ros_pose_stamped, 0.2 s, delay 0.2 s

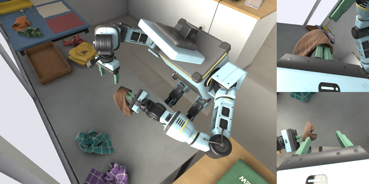R 564 -111 303, 1 -3 -100, 27 -96 3, 84. L 521 -45 217, 27 -96 0, -86 -24 45, 4. Base. Camera 838 501 954, -39 -52 -76, -80 60 0
right_pose: {position: {x: 0.5642, y: -0.1108, z: 0.3026}, orientation: {x: 0.990, y: 0.138, z: 0.001, w: 0.013}}
right_gripper: {position: 0.0843}
left_pose: {position: {x: 0.5210, y: -0.0451, z: 0.2166}, orientation: {x: 0.648, y: -0.287, z: 0.448, w: 0.545}}
left_gripper: {position: 0.0041}
base: {forward: 0.0000, left: 0.0000, turn_left: 0.000}

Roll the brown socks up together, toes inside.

right_pose: {position: {x: 0.5642, y: -0.1108, z: 0.3026}, orientation: {x: 0.990, y: 0.138, z: 0.001, w: 0.014}}
left_gripper: {position: 0.0049}
base: {forward: -0.0001, left: -0.0001, turn_left: 0.000}
